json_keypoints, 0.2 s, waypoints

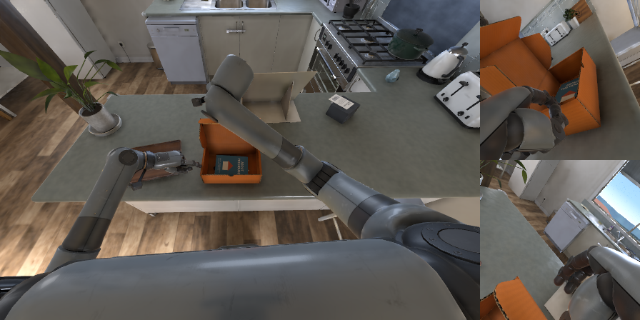R 570 44 279, 14 4 -99, 94 32 14, 52, tips 17 13 123, 27 81 125, 6 81 125, -16 81 121. L 451 199 72, 9 -23 -97, -36 90 -25, 0, tips 35 -77 94, 30 -110 121, 6 -40 65, -13 -38 60. Base. Head -4 57. Camera 117 -6 651, 54 -3 -84, -7 -100 0
{"right": {"points": [553.9, 38.9, 397.6, 536.6, 32.3, 273.7, 603.9, 55.0, 283.9], "thumb": [16.7, 12.8, 123.3], "index": [26.7, 81.1, 124.7], "middle": [5.6, 80.8, 124.8], "ring": [-15.6, 81.0, 121.3]}, "left": {"points": [440.5, 227.0, 188.7, 447.9, 208.1, 70.0, 455.1, 190.1, 75.0], "thumb": [35.3, -77.3, 94.3], "index": [29.5, -110.0, 120.5], "middle": [5.6, -39.9, 64.9], "ring": [-13.0, -37.6, 59.5]}, "base": [0.0, 0.0, 0.000], "head": [-0.065, 1.000]}

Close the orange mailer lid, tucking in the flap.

{"right": {"points": [556.7, 39.9, 395.0, 539.0, 33.2, 271.1, 606.8, 56.0, 281.3], "thumb": [16.7, 12.5, 123.1], "index": [26.3, 81.7, 124.8], "middle": [5.6, 81.0, 124.8], "ring": [-15.7, 80.8, 121.3]}, "left": {"points": [441.7, 226.3, 181.5, 447.6, 211.8, 62.1, 455.0, 193.7, 66.3], "thumb": [35.3, -77.3, 94.2], "index": [27.5, -91.5, 125.6], "middle": [5.6, -39.9, 64.8], "ring": [-12.5, -37.0, 60.2]}}
